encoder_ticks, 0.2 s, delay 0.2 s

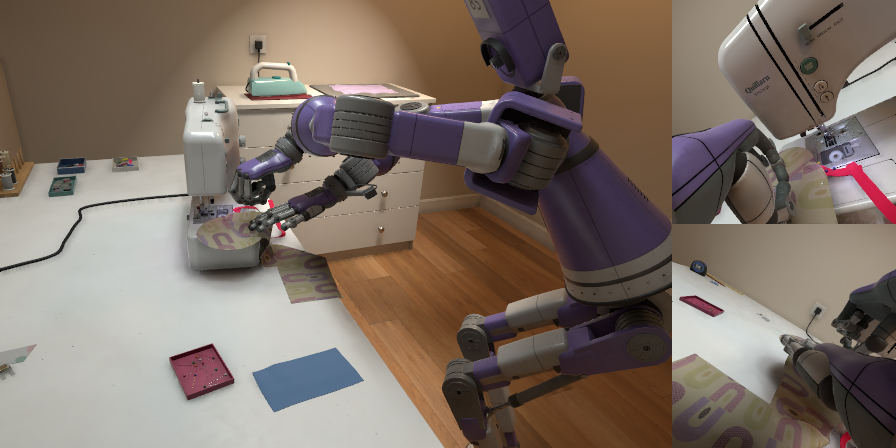R joints 116 4 -100 89 -147 41 -111, 528 235 785, 14 29 -95, 66 68 31, 29, tips 56 104 74, 27 143 96, 4 153 102, -18 145 97. L joints -41 141 68 97 53 -93 112, 631 264 863, 13 17 -98, -58 -78 -22, 0, tips 18 -38 107, 20 -52 108, 7 -45 64, -10 -42 56. Torso joints 279. Camera 90 1083 1277, 34 -84 -42, -92 -40 4
3373,2089,913,3064,379,2512,781,29,56,104,74,27,143,96,4,153,102,-18,145,97,1586,3650,2819,3147,2648,987,3326,0,18,-38,107,20,-52,108,7,-45,64,-10,-42,56,279

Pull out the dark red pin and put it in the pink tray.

3379,2083,905,3052,410,2509,768,27,56,104,75,27,143,96,4,149,107,-17,139,103,1595,3677,2822,3120,2665,943,3275,0,19,-44,104,20,-47,105,7,-44,64,-10,-42,56,279
